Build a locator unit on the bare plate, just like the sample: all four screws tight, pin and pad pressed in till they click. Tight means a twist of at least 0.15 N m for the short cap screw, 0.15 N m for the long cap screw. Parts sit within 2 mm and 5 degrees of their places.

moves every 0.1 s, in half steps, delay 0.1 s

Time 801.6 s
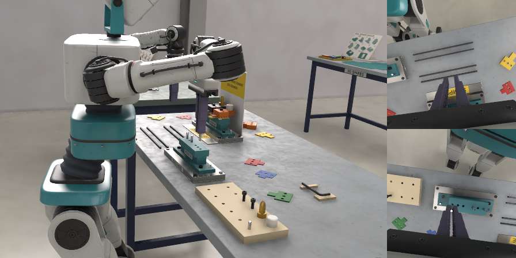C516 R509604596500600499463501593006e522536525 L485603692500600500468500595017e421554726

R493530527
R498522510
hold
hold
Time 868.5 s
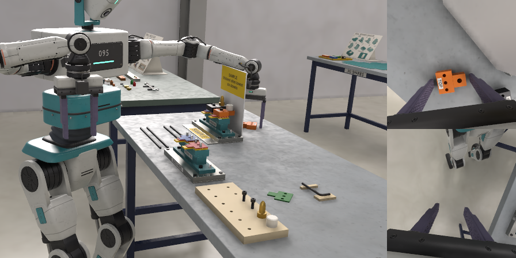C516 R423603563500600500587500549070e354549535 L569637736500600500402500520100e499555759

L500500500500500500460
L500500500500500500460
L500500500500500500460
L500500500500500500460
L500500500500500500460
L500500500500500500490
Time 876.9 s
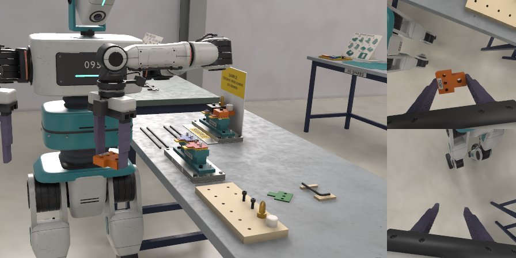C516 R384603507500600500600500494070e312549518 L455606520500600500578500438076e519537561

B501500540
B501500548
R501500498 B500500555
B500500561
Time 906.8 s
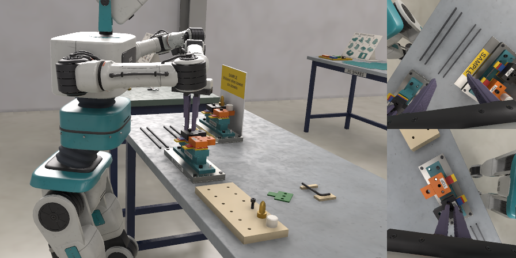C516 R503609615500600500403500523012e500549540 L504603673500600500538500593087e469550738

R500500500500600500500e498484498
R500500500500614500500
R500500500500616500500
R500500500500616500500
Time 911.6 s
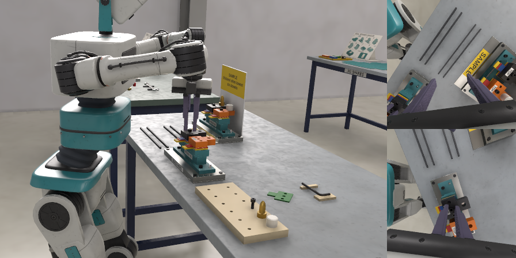C516 R503609615500600500599500514018e499540540 L504603673500600500538500593087e469550738

R500500500500384500500
R500500500500384500500
R500500500500384500500
R500502500498384500500
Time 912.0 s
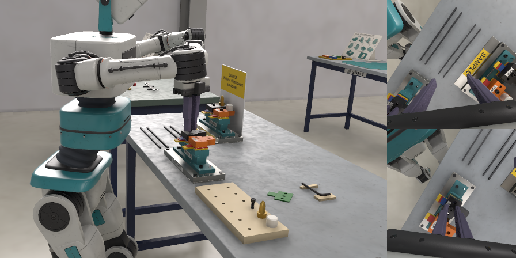C516 R503609615500600500551499586018e500544540 L504603673500600500538500593087e469550738

R500500500498384500500
R500500500500384500500
R500500500500384500500
R500500500498384500500
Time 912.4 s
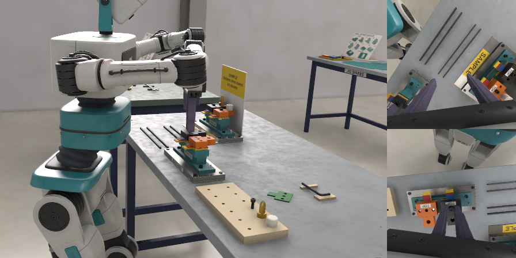C516 R503609615500600501464500593018e500547540 L504603673500600500538500593087e469550738

R500500500498386500500
R500500500500390500500e500502500
R500500500500402500482
R500500500500436500500
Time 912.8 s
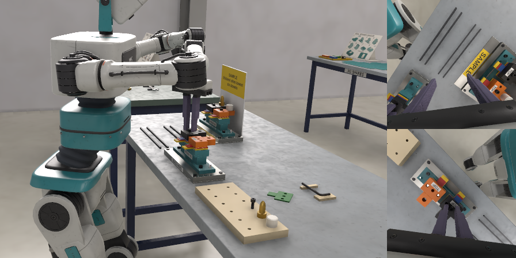C516 R503609615500600500407500536018e500548540 L504603673500600500538500593087e469550738

R500500500500470500500
R500500500500490500500
hold
hold
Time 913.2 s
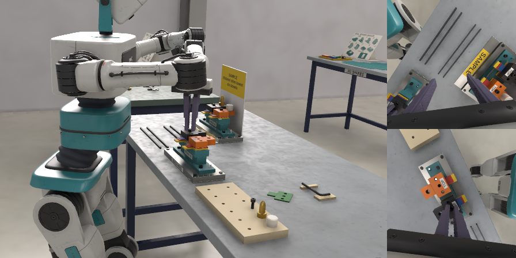C516 R503609615500600500403500523011e500548540 L504603673500600500538500593087e469550738

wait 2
R500502500500550500500
R500502500500600500500
R500502500500614500500
R500502500500614500500
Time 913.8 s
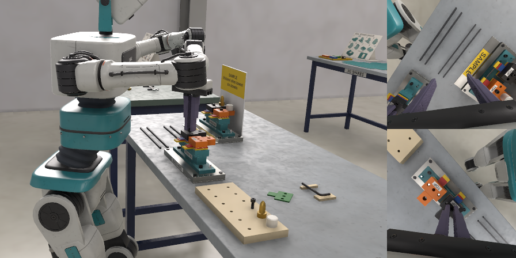C516 R503609615500600500425500566011e500547540 L504603673500600500538500593087e469550738

R500502500500616500500
R500502500500616500500
R500502502500616500500
R500502502502616500500e498484502
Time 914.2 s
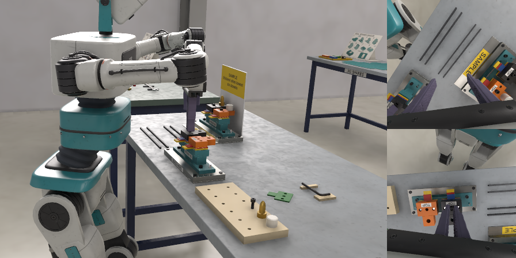C516 R503609615500600499505501600011e500545540 L504603673500600500538500593087e469550738

R500502502502616500500
R500502502502616500500
R500502502500616500500
R500502502500616498500
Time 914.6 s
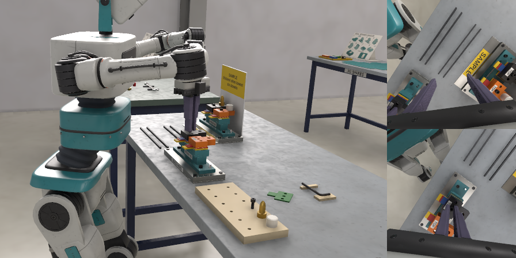C516 R503609615500600500581500558011e499542540 L504603673500600500538500593087e469550738

R500502502500616498500
R499502504502616500500
R499502504502616500500e496482499
R501502504502616498500
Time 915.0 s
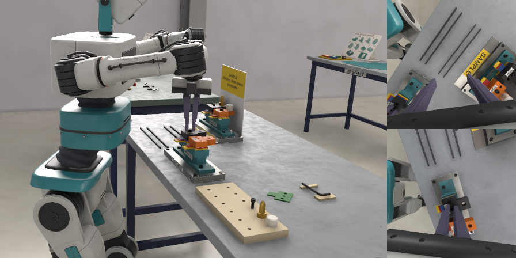C516 R503609615500600499596500473011e499538540 L504603673500600500538500593087e469550738

R502502502500616498500
R502502502500616498500
R502502502500616500500
R502502502500616500500
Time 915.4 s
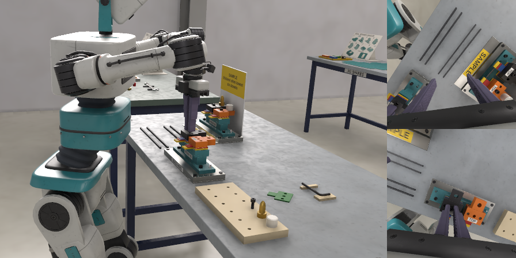C516 R503609615500600499539500408011e498534540 L504603673500600500538500593087e469550738

R502502502500616498500e491472505
R502502502500616498500
R502502502500616498500
R502502500500614500500
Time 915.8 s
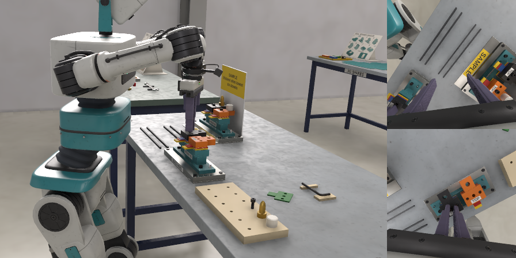C516 R503609615500600500452500412011e496529541 L504603673500600500538500593087e469550738

R502502500500610500500
R502502500500598500510
R502502500500564500507
R502502500500530500500
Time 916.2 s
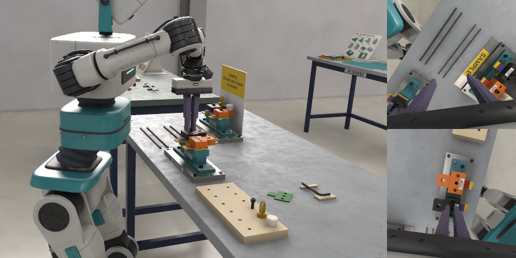C516 R503609615500600500404500471011e494524542 L504603673500600500538500593087e469550738

R500502500500512500500
hold
hold
hold
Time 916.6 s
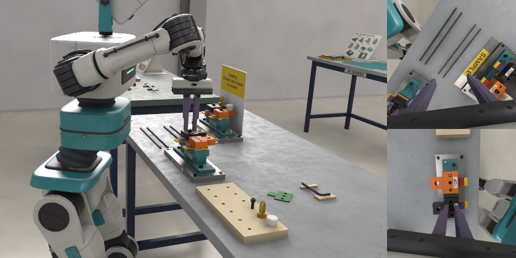C516 R503610615500600500402500480018e494524542 L504603673500600500538500593087e469550738

R500498500
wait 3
R500500500500450500500
R500500500500400500500
R502502500500384500500
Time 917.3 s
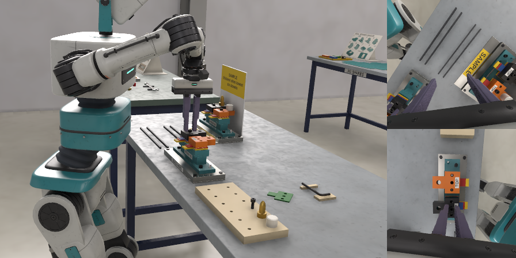C516 R503609615499600500411500454018e495527542 L504603673500600500538500593087e469550738

R500500500500384498500
R500500500500384498500
R500500498498384500500
R500500500498384500500
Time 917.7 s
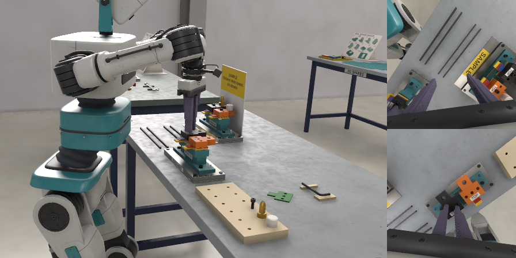C516 R503610615500600500481500402018e497532541 L504603673500600500538500593087e469550738

R500502502500384500500e505514497
R500502500500384500500
R500500500500384500500
R500500500500384500500
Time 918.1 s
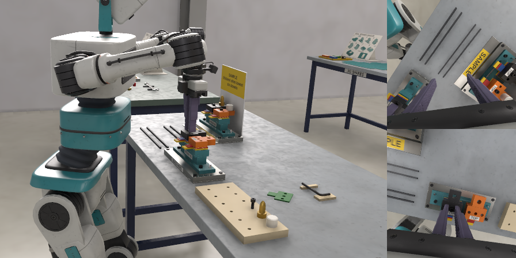C516 R503610615500600500565499424018e498536540 L504603673500600500538500593087e469550738

R500500500500384500500
R500500500500384500500
R500500500500384500500
R500500500498384500500
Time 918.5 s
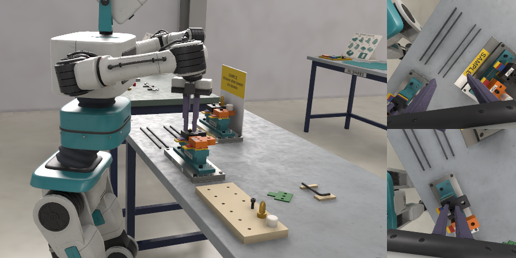C516 R503610615501600500600499503018e499541540 L504603673500600500538500593087e469550738

R500500500498384500500
R500500500500384502500
R500500500500384502500
R500502500500384500500
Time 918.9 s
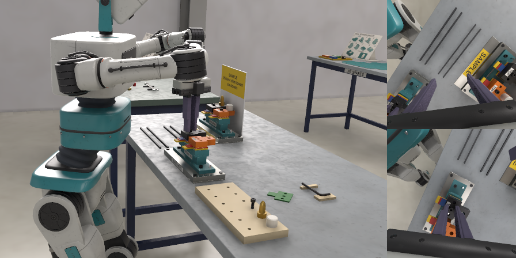C516 R503609615500600500560500580018e500544540 L504603673500600500538500593087e469550738

R500500500500384500500
R500500500500384500500
R500500500500384500500
R500500500498384500500e500500500
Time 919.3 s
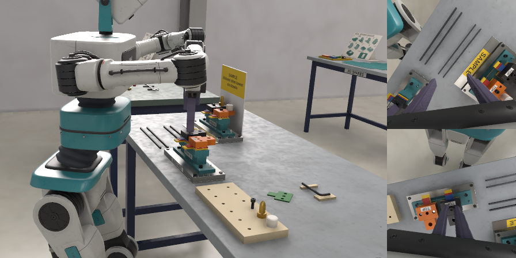C516 R503610615500600500475499597018e500547540 L504603673500600500538500593087e469550738

R500500500498386500500
R500500500500390500500
R500500500500402500482
R500500500500436500500
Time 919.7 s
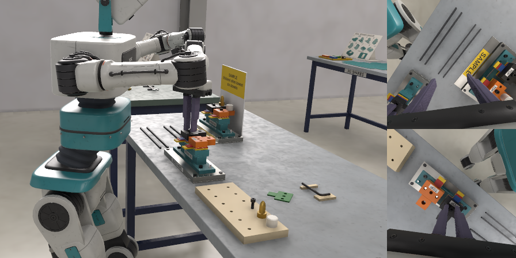C516 R503610615500600500410500544018e500548540 L504603673500600500538500593087e469550738

R500500500500470500500
R500500500500490498500
hold
R500500500500500500500
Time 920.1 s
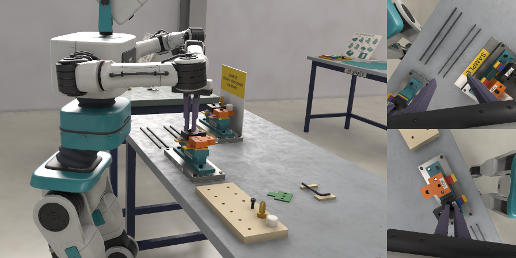C516 R503610615500600500403500523012e500549540 L504603673500600500538500593087e469550738

hold
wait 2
R500500500500550500500
R500502500500600500500
R500502500500614500500
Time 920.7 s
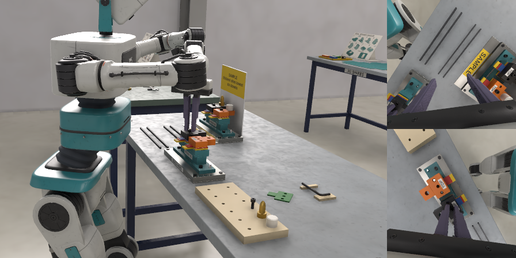C516 R503610615500600500412500548012e500548540 L504603673500600500538500593087e469550738

R500502500500614500500
R500502500500616500500
R500502500500616500500
R500502502500616500500
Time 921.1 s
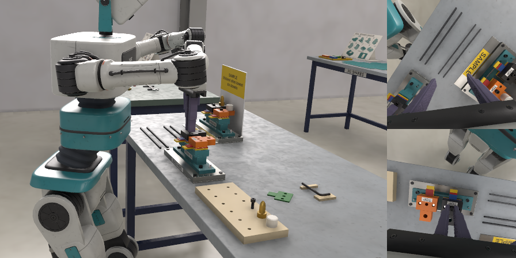C516 R503610615500600500483500598012e500546540 L504603673500600500538500593087e469550738

R500502502502616500500e498486500
R500502502502616498500
R500500502500616498500
R500500502502616500500
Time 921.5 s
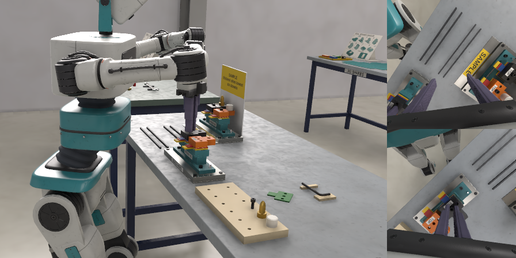C516 R503610615501600499566500575012e500543540 L504603673500600500538500593087e469550738

R500500502502616500500
R500500502502616500500
R500500502500616498500e496478501
R502500502500616498500
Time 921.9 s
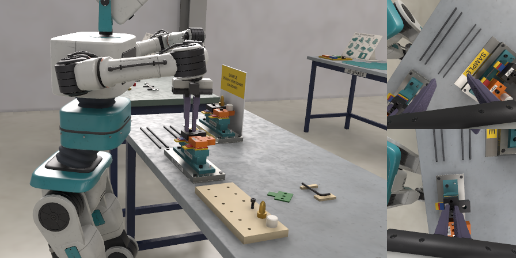C516 R503610615500600500600500495012e499539540 L504603673500600500538500593087e469550738

R502500502500616498500
R502500502502616498500
R502500502502616498500
R502500502500616500500
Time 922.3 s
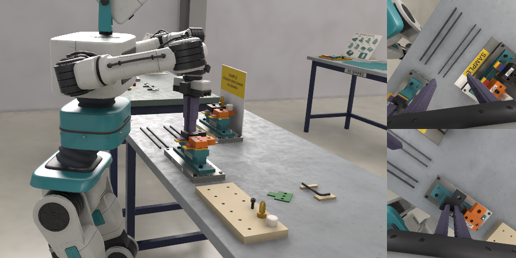C516 R503610615500600500558500419012e498536540 L504603673500600500538500593087e469550738

R502500502500616500500
R502500502500616498500e492472501
R502500502500616498500
R502500502500616498500
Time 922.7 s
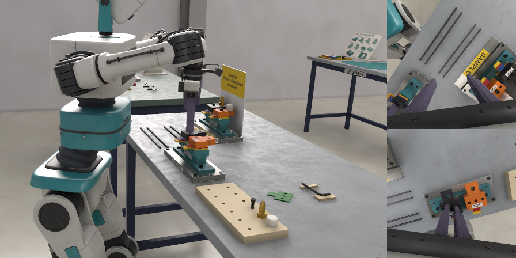C516 R503610615500600500473500404012e497531541 L504603673500600500538500593087e469550738

R502500500500616500500
R502500500500610500500
R502500500500598498510
R502500500500564498506
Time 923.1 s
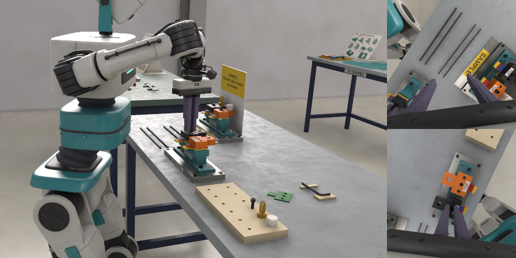C516 R503610615500600500409500458012e495526542 L504603673500600500538500593087e469550738

R502500500500530500500
R500500500500512500500
R500500500500502500500
hold
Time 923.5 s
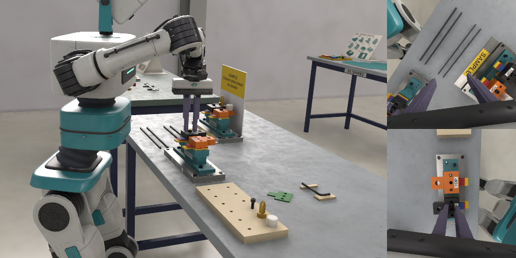C516 R503610615500600500402500479018e494525542 L504603673500600500538500593087e469550738

hold
hold
hold
R498500500500454500500
R500500500500406500500
